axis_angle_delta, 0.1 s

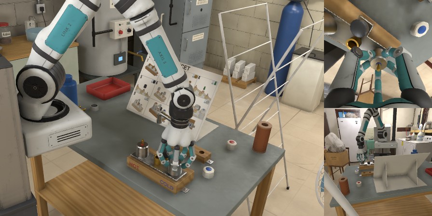R 397 -249 942, -1 1 -100, -12 -99 -1, 41, tips 0 -25 146, 26 -8 146, 17 25 146, -18 25 146, -26 -8 146. Base. Camera -242 -914 1609, 58 68 -45, 78 -62 6

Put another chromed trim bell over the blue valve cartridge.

position: 0.0 0.0 -0.2; rotation: -0.60 -0.79 0.12 0.1; gripper: 2.6; thumb: 0.1 1.0 -0.5; index: -0.8 0.3 -0.3; middle: -0.9 -1.0 -0.5; ring: 0.8 -1.0 -0.5; little: 1.1 0.4 -0.4
base: 0.0 0.0 0.0
